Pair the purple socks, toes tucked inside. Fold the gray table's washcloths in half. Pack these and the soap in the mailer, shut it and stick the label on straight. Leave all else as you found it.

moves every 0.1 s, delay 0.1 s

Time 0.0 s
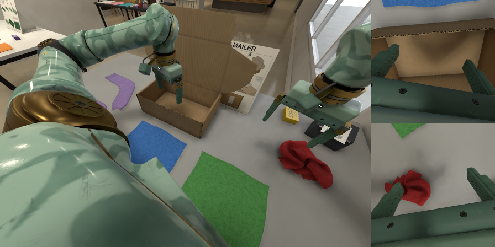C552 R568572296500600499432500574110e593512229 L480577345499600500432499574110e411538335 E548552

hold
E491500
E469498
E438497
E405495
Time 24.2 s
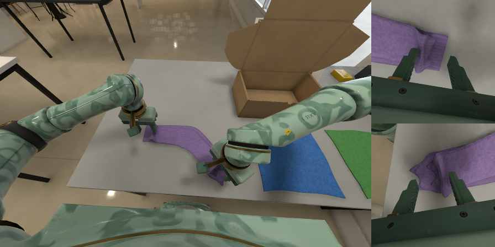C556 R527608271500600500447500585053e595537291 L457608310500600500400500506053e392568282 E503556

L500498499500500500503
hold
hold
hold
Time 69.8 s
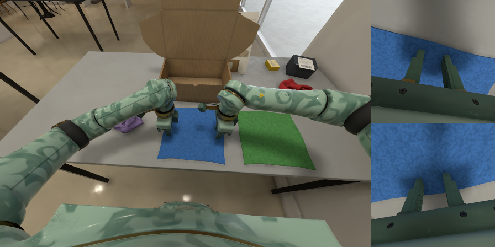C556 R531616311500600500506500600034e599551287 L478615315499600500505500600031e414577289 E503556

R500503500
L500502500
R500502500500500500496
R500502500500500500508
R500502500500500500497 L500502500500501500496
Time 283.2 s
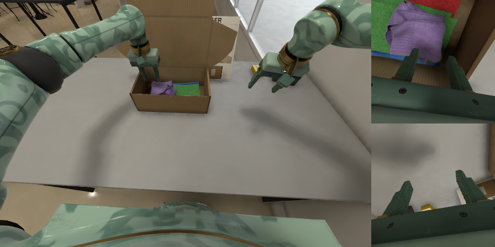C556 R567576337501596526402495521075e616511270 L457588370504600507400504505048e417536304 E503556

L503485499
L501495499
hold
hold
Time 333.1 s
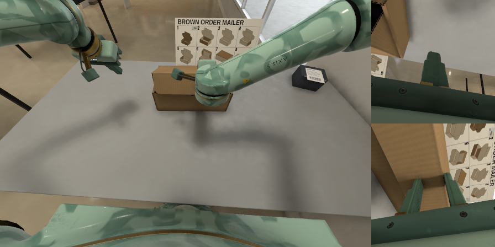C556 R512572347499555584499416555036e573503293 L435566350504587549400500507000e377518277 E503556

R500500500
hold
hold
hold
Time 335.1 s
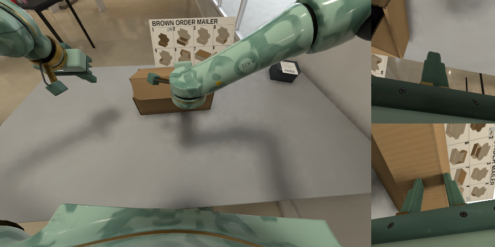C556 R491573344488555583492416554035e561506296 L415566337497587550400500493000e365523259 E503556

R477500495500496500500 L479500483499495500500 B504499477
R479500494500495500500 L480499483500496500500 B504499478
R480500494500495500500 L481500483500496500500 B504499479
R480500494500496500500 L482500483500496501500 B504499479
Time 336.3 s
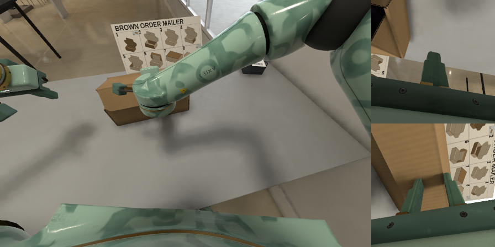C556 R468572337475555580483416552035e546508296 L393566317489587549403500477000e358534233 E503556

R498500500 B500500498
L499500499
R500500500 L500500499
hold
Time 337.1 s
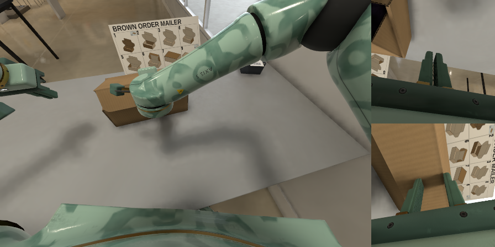C556 R467572337474555580482416552035e545509296 L394565319489587548403500477008e359534234 E503556

L516491526497499499506
L518491529497500499500
L520491531496500499507
L522493532496499499500
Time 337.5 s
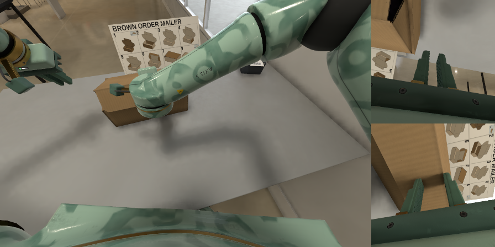C556 R467572336474555580482416552035e545508296 L401562331490590543403500476021e362527250 E503556

L524494533496499499505
L525496535496500499500e525483540
L526499536496500498504e527484538
L529502537497500497500
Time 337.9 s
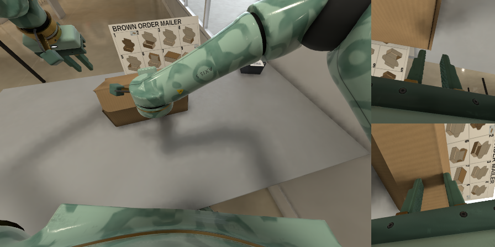C556 R467572336474555579482416552035e545508296 L412560346491593536403500475030e371519268 E503556

L530504537497500496504
L531506537497501496500
L531508537497501496504
L530510534497500495500
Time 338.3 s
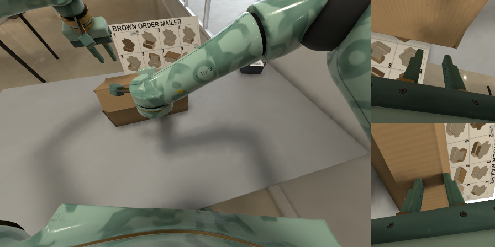C556 R467572336474555579482416552035e545508296 L425562363496595530403504475038e385516285 E503556

L527512531498500496500
L524513527498501496500
L521515523498501497500
L517519520499500497500
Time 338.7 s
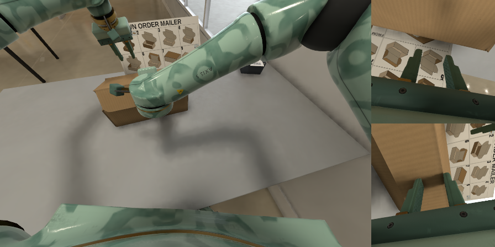C556 R467572336474555579482416552035e545508296 L436568376502597524404509475038e402519297 E503556

L514523517500500497503
L511524513500501498500
L508521510500501499500
L504513506
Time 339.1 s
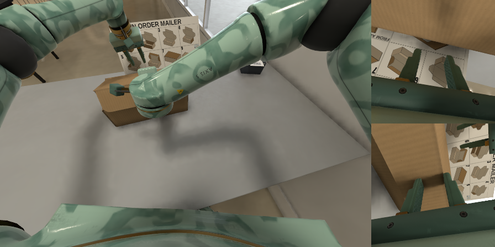C556 R467572336474555579482416552035e545508296 L443578383506597522404512476041e413525303 E503556

hold
hold
hold
hold
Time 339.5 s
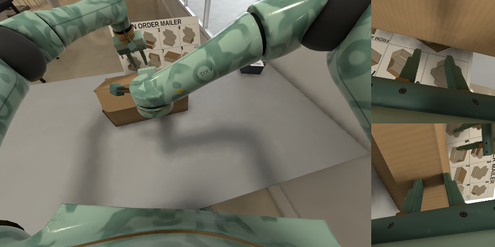C556 R467572336474555579482416552035e545508296 L443580384506597523404512476041e415527304 E503556

hold
R501498501500500500503 L499501501
R501497502499500500506 L499504503
R502496503499501500500 L500506504500500499500
R502496504499501500503 L499506504
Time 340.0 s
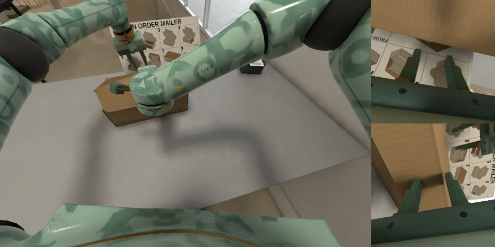C556 R467572337474556579483417553041e546508296 L443581385506597523404512476041e416528304 E503556

R502495504498501499500 L499507503
R501495504498501499503 L499508503
R501495504 L500509502
R500495504498500500500 L500510501
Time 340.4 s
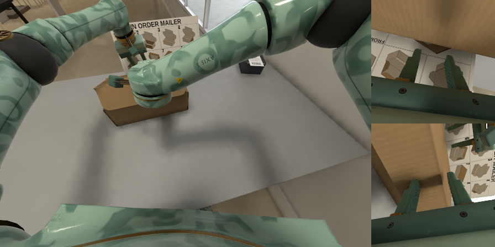C556 R467570339476558578483419556048e546507296 L442585387507597523404513476041e418530305 E503556

R499496503497500499500 L500512501
R499496503498500499504 L500512500
R499496503498500499500 L500509499
R500497502497500499500 L500506499
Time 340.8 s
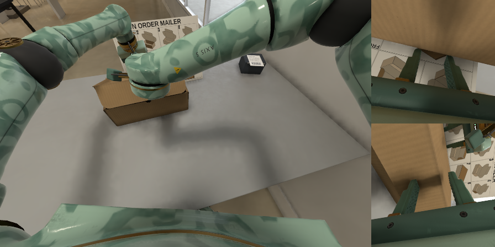C556 R467568340477562575482421559052e547507296 L442590387507597523404513476041e419533305 E503556

R500498500 L501503497
R500499499498500500503 L502500494
R500499498498500499500 L502499492
R501499497498500499500 L503499489
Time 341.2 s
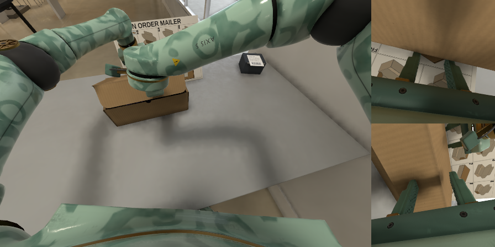C556 R467567340477565572481424562055e548506295 L443591385507597523404512475041e417534304 E503556

R501500497 L503499489e488494496
R501500498499500500500 L503499490
hold
R500499500
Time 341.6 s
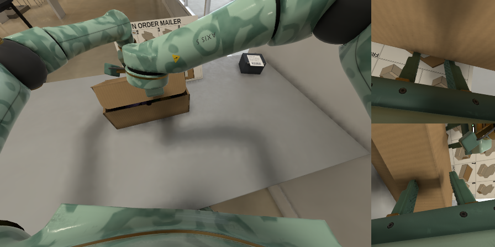C556 R468567338478567571480426564055e548506295 L444591382506597524404512475041e412532303 E503556

hold
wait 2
R500500500 L501500496
R500500499 L502500494
R500500499 L503500492
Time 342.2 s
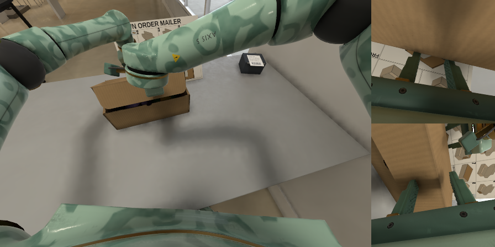C556 R468567338478567571480426564055e548506295 L444591381507597524404513475041e411532302 E503556

R500501499500500500497 L503500492
R501501499 L502500491
R501501498 L503501490
R501501498 L503501490
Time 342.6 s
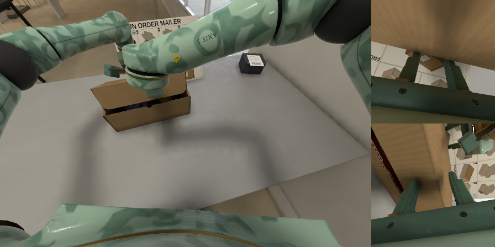C556 R468568337478568570480427565052e548506295 L444591378507597524404513475041e408531301 E503556

R501502498500500499497 L503501490
R501503498499500499500 L503501490
R500503498499501500497 L503501490
R500503498499501500500 L503501491
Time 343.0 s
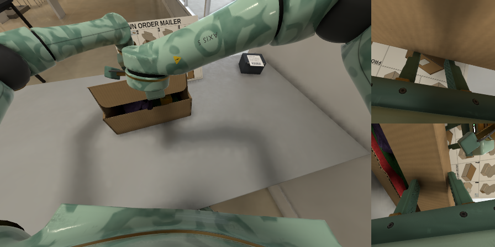C556 R468569336479569569479428566047e548506295 L445591375507597524404513475041e406531300 E503556

R500504497 L503501491
R501504498 L503501492
R501504499499500500497 L502501493
L502501495
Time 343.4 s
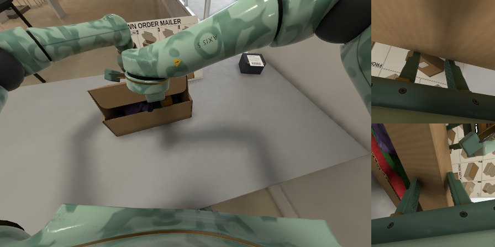C556 R469570334479570568479429567045e548506295 L446591373507597524404513475041e404530299 E503556

hold
R500501501
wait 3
R500503500501500500503
R501505500500499500500
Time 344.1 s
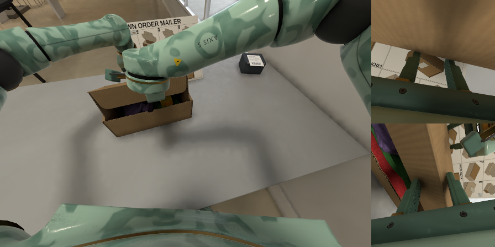C556 R469570334479570568479429567047e548506296 L446591373507597524404513475041e403530299 E503556

R501506500500499500497
R501507500
R501508499
R501509499
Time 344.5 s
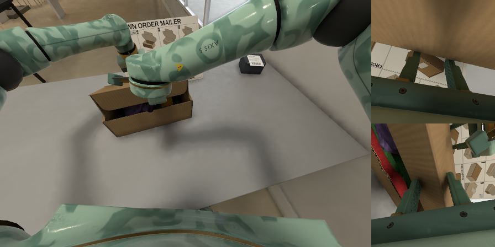C556 R469572334478570568478429567046e549507296 L446591372507597524404513475041e403530299 E503556

R501509499
R500509499
R500509499
R500509499
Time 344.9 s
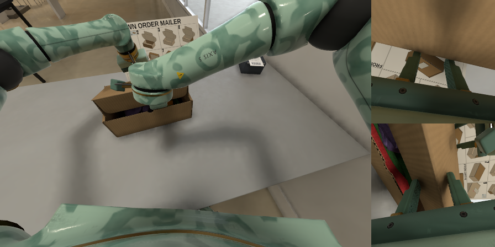C556 R469576333478570568478429567046e548508296 L446591372507597524404513475041e403530299 E503556

R500509500
R500508500
R500507500
R500506500
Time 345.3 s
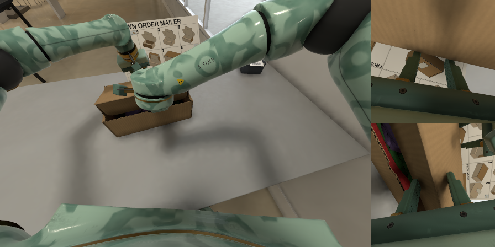C556 R470578332479570568478429567046e548510297 L446591372507597524404513475041e403530299 E503556

hold
R500503501
hold
hold
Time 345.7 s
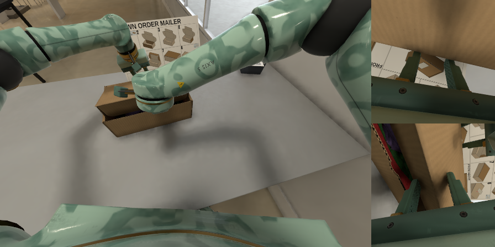C556 R470579332478570568478429567046e547511297 L446591372507597524404513475041e403530299 E503556

hold
R500502500496500499505 L502502497
R501502499493500498509
R501501498492500498500 L502503497
R501500497491500498505 L501503498499501501500
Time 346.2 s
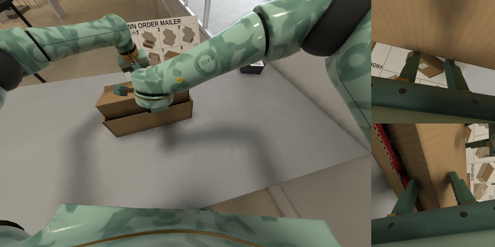C556 R470580331480574564477433570055e548511297 L446591372507597524404513475041e403530299 E503556

R501500497490500497500
R502500497489500496507
R502501496488500496500 L501501500499501500500
R502500495487500496506 L500500502499501500497
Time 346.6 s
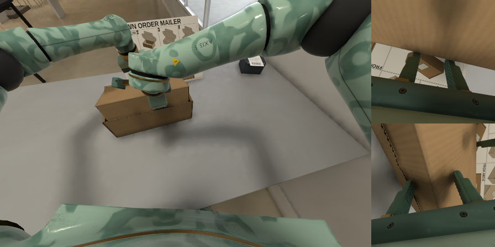C556 R470580330483584552474445580067e548511297 L446591372507597523404512475041e404530299 E503556

R502501493487500496500 L500497503
R502501493487500496500 L499492502500501501497
R502504494489500497500 L498479499
R501507494491500498500 L496466496500500500497
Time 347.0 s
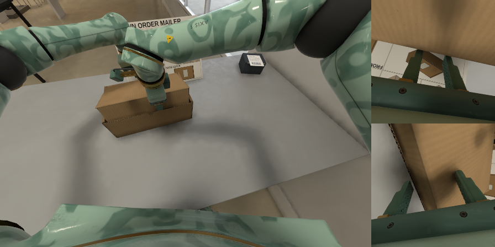C556 R471580328489593535471463588074e547512297 L446590373506597522404512476035e405530300 E503556

R501508495493500498500 L493463494500499501500
R501508496495500498503 L491466491500500502497
R501507497496500498500 L487472487500500503500
R501506498 L484478484500500504497
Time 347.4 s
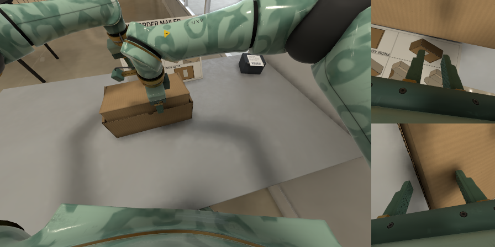C556 R472583326492597524470474592077e545514298 L443575371505597522403510476029e402522298 E503556

R500506499498500500500 L480482481500499504500
R500506499498500500500 L479484479500499504497
R500505499498500499500 L478488478499500504500e481488484
R500504499 L478491477499500504497
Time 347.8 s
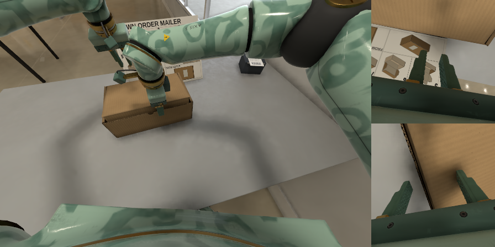C556 R472586326493597521470477593077e545516298 L435567363499597523403505476023e393517292 E503556

R500503499 L479494479500499504500
R500503499499500500500 L482496481499500503497
L490498489499500501500
L497500496
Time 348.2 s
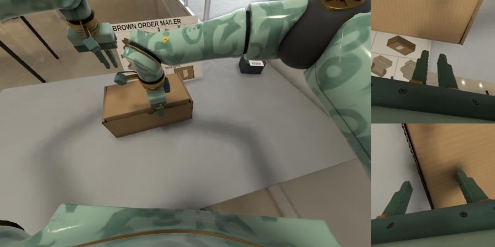C556 R472587325493598520470479593077e544517298 L427564354494597523403500476017e385514284 E503556

hold
hold
hold
R500502500 L500500500500500500497
R500503499 L500500500500500500497
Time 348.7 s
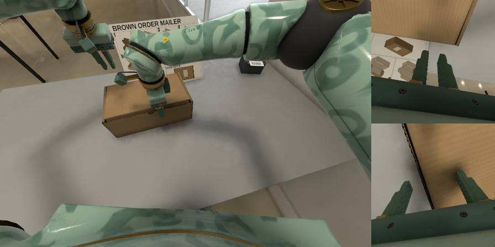C556 R472587325493598520470479593077e544517298 L426564353494597523403500475017e385514284 E503556

R500503499
R500503499
R500503499 L500499499
R500503499
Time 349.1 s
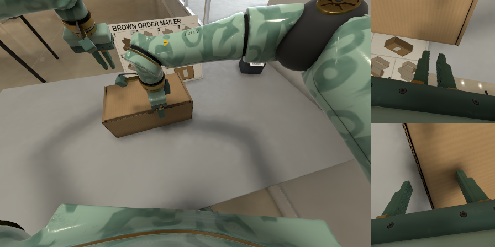C556 R472588325493598520470479593077e544517298 L426564353494597522403500475014e385514284 E503556

R501503499
R501503499
R500503499
R500503499
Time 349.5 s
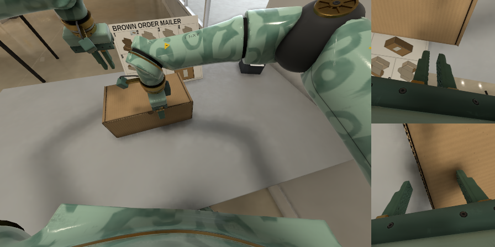C556 R472590325493598520470479593077e544518298 L426564353494597522403500475014e385514284 E503556

R500503499
R500503499
hold
R500501499
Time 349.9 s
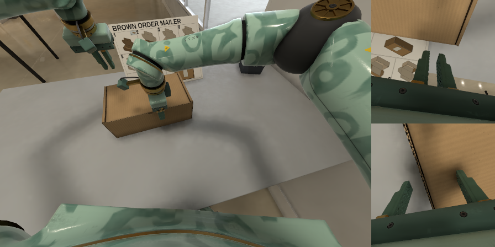C556 R472591325493598520470479593077e544519298 L426564353494597522403500475014e385514284 E503556

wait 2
R502488498500500499497
R503475496501500500500
R506470497502500501497
R511472499502500500500
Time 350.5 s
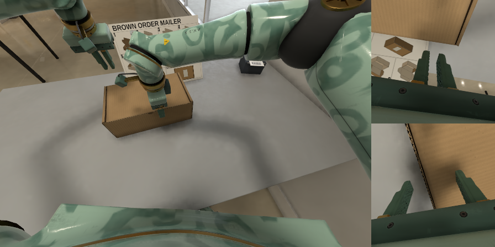C556 R473586324494598521470478593074e545515298 L426564353494597522403500475014e385514284 E503556

R523474505503500501497
R535476509504500501500
R544481511505500501497
R548487513505501502500
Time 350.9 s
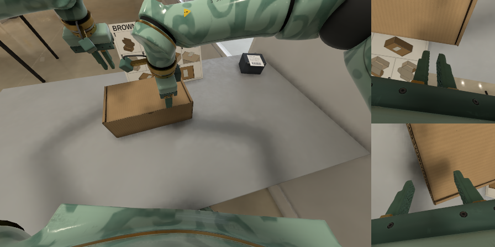C556 R482574326492596525470473592068e556507296 L426564353494597522403500475014e385514284 E503556

R547494512505503502497
R543498511505506502500
R540499510505507503497
R537499509505506503500
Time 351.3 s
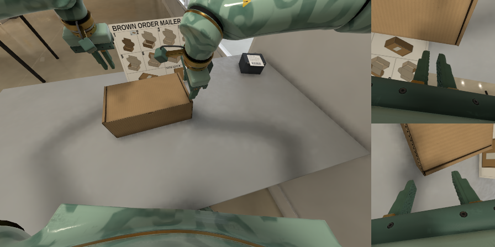C556 R502571332490594533476465590062e576505293 L426564353494597522403500475014e385514284 E503556

R533500508504505502497
R527500507503504501500
R515500504501503500497
hold
